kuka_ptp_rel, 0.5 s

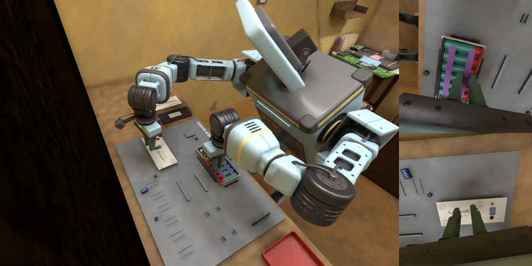R joints 131 24 -86 74 93 -99 40, 614 -148 901, 0 -2 -100, 17 -98 1, 21. L joints 138 19 -96 110 -79 84 1, 427 24 866, 0 0 -100, 100 2 0, 14. Torso joints 291. Base. Camera 754 408 1483, -39 -62 -68, -87 49 5

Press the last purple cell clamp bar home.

R: PTP_REL {A1 -0.02, A2 -0.05, A3 -0.01, A4 -0.13, A5 -0.01, A6 0.01, A7 -0.08}
L: PTP_REL {A1 -0.49, A2 0.11, A3 -0.28, A4 1.85, A5 -0.75, A6 -0.57, A7 1.72}
